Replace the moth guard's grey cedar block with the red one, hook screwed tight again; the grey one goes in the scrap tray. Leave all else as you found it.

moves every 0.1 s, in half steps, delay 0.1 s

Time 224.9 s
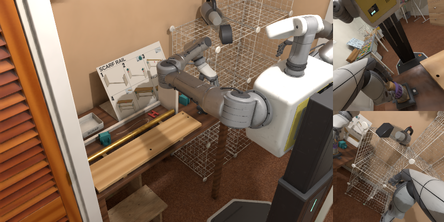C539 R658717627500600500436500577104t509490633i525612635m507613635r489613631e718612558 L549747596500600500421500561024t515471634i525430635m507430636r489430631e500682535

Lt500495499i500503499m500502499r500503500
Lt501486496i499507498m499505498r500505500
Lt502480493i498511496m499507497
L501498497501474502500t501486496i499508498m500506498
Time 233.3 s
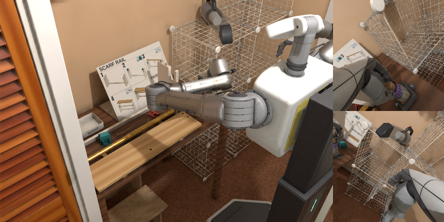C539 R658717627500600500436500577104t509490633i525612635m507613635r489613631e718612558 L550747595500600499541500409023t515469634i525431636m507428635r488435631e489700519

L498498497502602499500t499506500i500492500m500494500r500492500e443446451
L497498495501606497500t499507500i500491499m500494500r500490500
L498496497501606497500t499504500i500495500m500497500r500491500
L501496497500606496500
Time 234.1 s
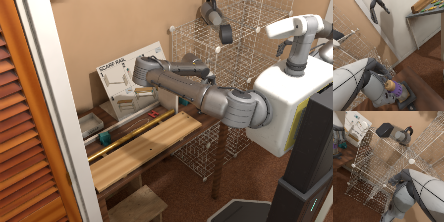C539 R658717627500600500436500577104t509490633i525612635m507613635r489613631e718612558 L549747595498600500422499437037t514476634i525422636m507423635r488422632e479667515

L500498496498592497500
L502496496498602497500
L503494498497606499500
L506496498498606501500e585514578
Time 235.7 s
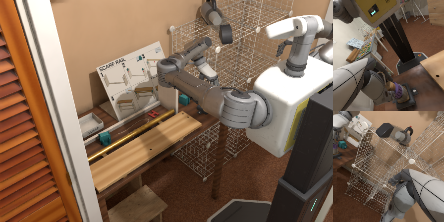C539 R658717627500600500436500577104t509490633i525612635m507613635r489613631e718612558 L549747596500600500421500561024t515471634i525431636m507430635r488430632e500680536

Lt500498500i499504499r500502500
Lt501490498i499508498m500503499r500505500
Lt501483495i498512496m500505498r500506500
L499498498500496500500t501484495i499510497
L499498498500460500500t501490498i499508498r500503500
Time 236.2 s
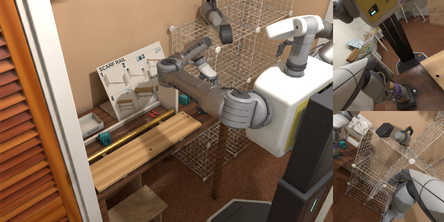C539 R658717627500600500436500577104t509490633i525612635m507613635r489613631e718612558 L549747596500600500421500561020t515469634i525433636m507432635r488436632e500680536

L498498497501420502500t500492498i499507498m500504499r500502500e437496450
L497498495503398501500t500492498
L497498495502392499500t500492498m500503499e424480430
L498500497503396498500t500491498
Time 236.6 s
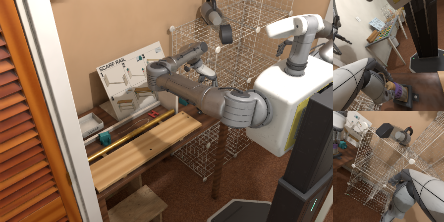C539 R658717627500600500436500577104t509490633i525612635m507613635r489613631e718612558 L549747596498600500400498509021t515469634i525433636m507432635r488439632e490679527

L498500497503404498500t500492498e453442452
L500500496503412498500t500492498
Re499502503 L500500493502420499500t500492498i499506498e475476468
L502500492503426498500t500492499i499506499e477538467
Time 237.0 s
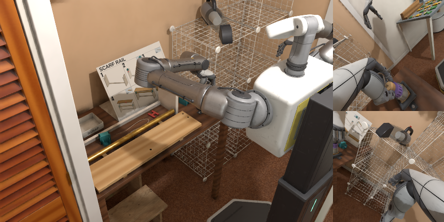C539 R658717627500600500436500577104t509490633i525612635m507613635r489613631e718612558 L549747596498600499417498444021t515470634i525433636m507432635r488439632e480668517

L501500494503418498500t500492499m499502500
L500500496503404498500t500492498
L501500497503394501500t500494498i499505498
L503500498503390501500t500496498m500501499
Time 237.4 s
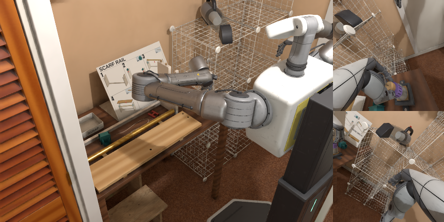C539 R658717627500600500436500577104t509490633i525612635m507613635r489613631e718612558 L549747595500600499466499406021t515469634i525433636m506432636r488439632e476681511

L504500500503390501500t500497499i499504498
L503498498502392503500t500496499i499504499
L501496497502420503500t500491499i499506499m500502500e556532550
L501492497502462503500t500487497i499508498
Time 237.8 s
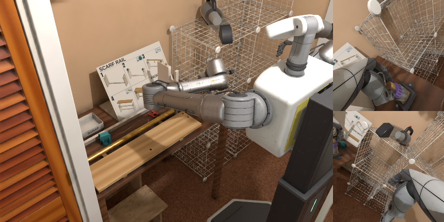C539 R658717627500600500436500577104t509490633i525612635m507613635r489613631e718612558 L549747595501600500541499409021t515470634i525433636m506432635r488439632e485697517

L501488497t500487497m500503499
L500484496t500490498
L501486497t500493498i499507498m500502499
Lt499494499i499506499
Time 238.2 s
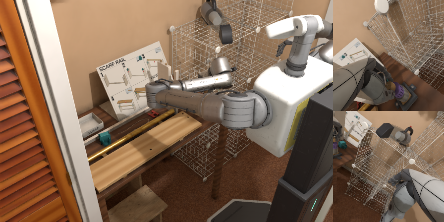C539 R658717627500600500436500577104t509490633i525612635m507613635r489613631e718612558 L549745595500600500549500413020t515469634i525433636m506433635r488439632e489697521

Lt499495499i499505499m500501500
L499498498500498500500t499496499
Lt499496499i499504499
L500498496500500500500t499497499i500503499m501500500
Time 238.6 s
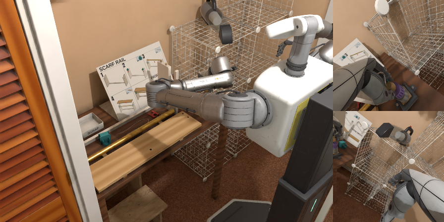C539 R658717627500600500436500577104t509490633i525612635m507613635r489613631e718612558 L549744596500600500550500413021t515470634i525433636m506433636r488439632e489697521

Lt499498500
Lt499498500
Lt500498499
L497484495t500497499i499502499
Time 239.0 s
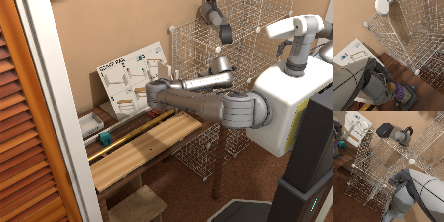C539 R658717627500600500436500577104t509490633i525612635m507613635r489613631e718612558 L549744595500600500549500413022t515471635i526433636m507432636r488439632e489697521

L491464489500498500500
L475476471500496500500t500496499
L452512450500494500500t500493498i500504499m499501499
L441550438500494500500t500492498e458528434
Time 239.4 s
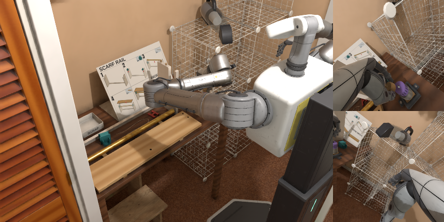C539 R658717627500600500436500577104t509490633i525612635m507613635r489613631e718612558 L546740592500600500551500414022t515471634i525433636m507432636r488439632e487695519

L442570439500494500500t500491498i499505498m500502499e463534431
L459584455500494500500t500490498i499507498e479542445
L476594473500494500500t500490498m500503499e496552460
L490592488498496501500t500489498i499508498e508552476
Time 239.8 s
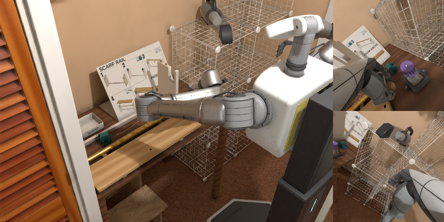C539 R658717627500600500436500577104t509490633i525612635m507613635r489613631e718612558 L536753582500600501554501416021t515469634i525433636m507432635r488439632e479702505

L498578494500496500500t500490498e515544486
L500558496t500491498i498507498
L498540497t500492498m500502499
L498524497500500500500t500493499i499506499m500502500
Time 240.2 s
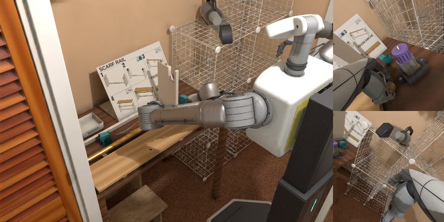C539 R658717627500600500436500577104t509490633i525612635m507613635r489613631e719612558 L535771580500600500557500418020t515469634i525433636m506433635r488439632e481712502

L501508497t500494499m500501500
Lt500494499
Lt500496499i499505499
Lt499497499i499504499
Lt499497500
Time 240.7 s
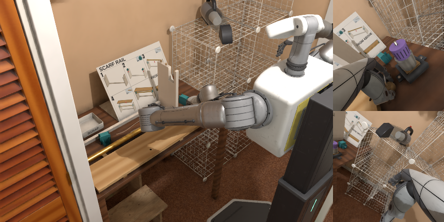C539 R658717627500600500436500577104t509490633i525612635m507613635r489613631e718612558 L535773580500600500557500418021t515470634i525433636m506432635r488439632e482713501

Lt499498500i500503499m501500500
Lt500499500i500501500m501500500
Lt500499499i500499500m499500500
Lt500500499m499499500r500499500
Li500499500
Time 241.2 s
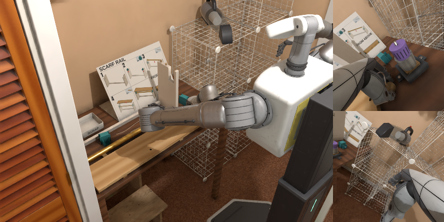C539 R658717627500600500436500577104t509490633i525612635m507613635r489613631e718612558 L535773580500600500557500418023t515471634i525433636m506432636r488439632e482713501

Lt500501500i500498500m500498500r500498500
Lt500502500i500497500m500498500r500498500
Lt499505500i500492500m500494500r500494500
Lt499507500i500485500m500492500r500488500
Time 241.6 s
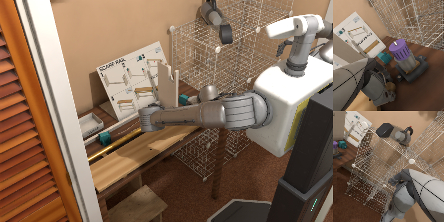C539 R658717627500600500436500577104t509490633i525612635m507613635r489613631e718612558 L535773580500600500556500417025t515473634i525432636m506430636r488437632e482714501

Lt499508500i499482499m500490500r500483500
Lt499509500i499481498m500490500
Lt499509500i499483498m500490500r500488500
Lt499508500i500496500m500491500r500491500
